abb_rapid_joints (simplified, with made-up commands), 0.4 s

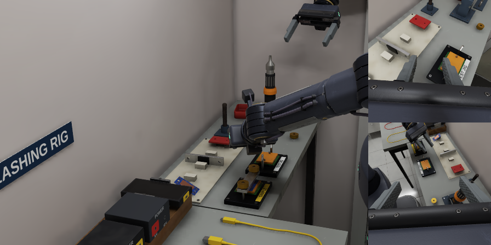R joints 37 -10 31 115 42 68 83, 360 -114 289, 23 78 -59, 96 -27 1, 110. L joints 77 41 66 117 0 30 92, 445 206 82, 39 -73 -56, -88 -47 0, 47. Torso joints 424. Camera 69 1428 619, 38 -86 -35, -92 -39 -5
T_ROB_R: MoveAbsJ [36.5,-10.3,31.2,115.0,42.2,67.8,82.9], v10, fine, tool0;
T_ROB_R: g_MoveTo 110.0;
T_ROB_L: MoveAbsJ [76.7,41.1,66.1,116.8,-0.1,30.5,92.2], v10, fine, tool0;
T_ROB_L: g_MoveTo 47.1;
Set_torso [424.5];

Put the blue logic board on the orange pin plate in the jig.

T_ROB_L: MoveAbsJ [83.5,38.6,67.2,122.1,9.3,5.1,97.7], v300, fine, tool0;
